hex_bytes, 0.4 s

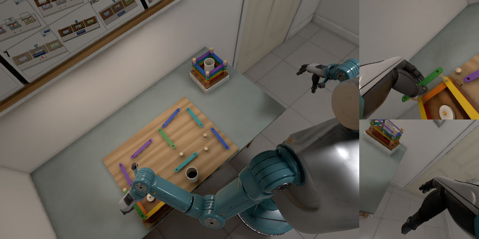R 514 901 611, 0 100 0, -31 0 95, 96, tips 15 -12 123, 21 106 124, 4 106 125. L -311 934 68, -3 100 -3, 75 5 66, 15, tips 16 -31 125, 22 -61 126, 4 -62 126. Base. Camera 1070, -11 89 44, 99 12 0

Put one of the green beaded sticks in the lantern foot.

800800800800800800000800800800800800800800800800803802824800800800FFC800800800800800800800800800800800800
